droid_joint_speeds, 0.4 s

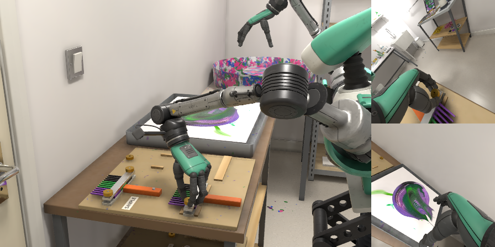R joints 160 81 -93 98 95 -105 18, 424 -420 333, 0 0 -100, 100 0 0, 96, tips 15 -12 123, 21 106 124, 4 106 125, -13 107 122, -28 104 102. L joints 147 38 -147 87 120 -105 171, 488 351 56, 0 1 -100, 83 -56 -1, 18, tips 15 -30 124, 23 -63 126, 6 -64 125, -10 -43 56, -22 -42 51. Torso joints 153. Base. Camera 243 1273 577, 25 -91 -32, -96 -26 0

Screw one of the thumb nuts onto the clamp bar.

[0.00, 0.00, 0.00, 0.00, 0.00, 0.00, 0.00, 0.00, 0.000, 0.000, 0.000, 0.000, 0.000, 0.000, 0.000, 0.000, 0.000, 0.000, 0.000, 0.000, 0.000, 0.000, 0.000, -0.02, 0.01, 0.00, 0.01, -0.01, 0.02, 0.00, 0.97, 0.003, 0.000, 0.000, 0.000, 0.000, 0.000, 0.000, 0.000, 0.000, 0.000, 0.000, 0.000, 0.000, 0.000, 0.000, 0.000, 0.000, 0.000, 0.000]
